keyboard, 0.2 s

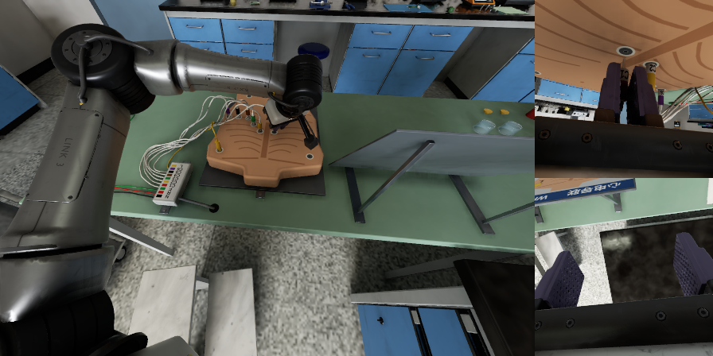R 565 29 65, 2 91 42, 100 0 -6, 94. L 29 330 415, -22 86 45, -90 0 -44, 11. Camera 429, 0 83 56, 100 0 0

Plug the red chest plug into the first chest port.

L> f5 x11
